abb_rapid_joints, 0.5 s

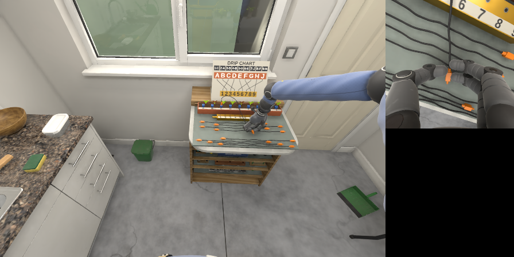R joints 89 37 -126 72 -47 6 -158, 916 -391 871, 14 4 -99, 30 -95 0, 4, tips 0 -16 158, 15 8 159, -15 13 160. Torso joints 894. Base. Camera 139 -6 1710, 68 2 -73, 2 -100 0
MoveAbsJ [88.7,37.2,-125.7,72.3,-46.6,6.0,-158.3], vmax, fine, tool0;
g_MoveTo 3.8;
Set_thumb [0.0,-15.6,157.8];
Set_index [15.2,8.4,159.0];
Set_middle [-15.2,12.8,160.0];
Set_torso [894.5];
Set_base [0.0,0.0,0.0];

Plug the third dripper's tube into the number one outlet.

MoveAbsJ [90.0,37.7,-125.6,73.4,-47.7,6.2,-158.1], vmax, fine, tool0;
g_MoveTo 0.0;
Set_thumb [0.0,-10.6,156.0];
Set_index [15.2,6.5,158.0];
Set_middle [-15.2,6.9,158.1];
